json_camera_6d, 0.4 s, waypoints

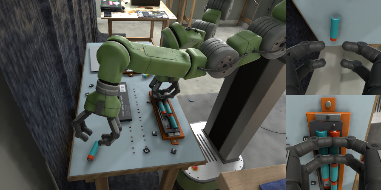R 83 6 779, -8 78 62, 98 -6 20, 0, tips 19 -7 128, 18 5 127, -18 6 128, -18 -5 128. L -139 130 542, -28 93 25, 96 28 3, 27, tips 19 22 131, 18 -22 130, -18 -22 131, -18 22 130. Base. Camera 522, 7 -77 -63
{"right": {"position": [0.083, 0.006, 0.779], "rotation": [-0.190, -0.623, 0.759, 0.979, -0.057, 0.197], "gripper": 0.000, "thumb": [0.019, -0.007, 0.128], "index": [0.018, 0.005, 0.127], "middle": [-0.018, 0.006, 0.128], "ring": [-0.018, -0.005, 0.128]}, "left": {"position": [-0.139, 0.130, 0.542], "rotation": [0.043, -0.252, 0.967, 0.959, 0.282, 0.030], "gripper": 0.027, "thumb": [0.019, 0.022, 0.131], "index": [0.018, -0.022, 0.130], "middle": [-0.018, -0.022, 0.131], "ring": [-0.018, 0.022, 0.130]}, "base": [0.000, 0.000, 0.000]}

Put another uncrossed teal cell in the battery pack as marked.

{"right": {"position": [0.035, -0.026, 0.753], "rotation": [-0.165, -0.590, 0.791, 0.985, -0.051, 0.167], "gripper": 0.016, "thumb": [0.019, -0.016, 0.130], "index": [0.018, 0.017, 0.131], "middle": [-0.018, 0.017, 0.130], "ring": [-0.018, -0.016, 0.131]}, "left": {"position": [-0.151, 0.164, 0.553], "rotation": [0.075, -0.253, 0.965, 0.955, 0.296, 0.004], "gripper": 0.023, "thumb": [0.019, 0.019, 0.131], "index": [0.018, -0.019, 0.130], "middle": [-0.018, -0.019, 0.131], "ring": [-0.018, 0.019, 0.130]}, "base": [0.000, 0.000, 0.001]}
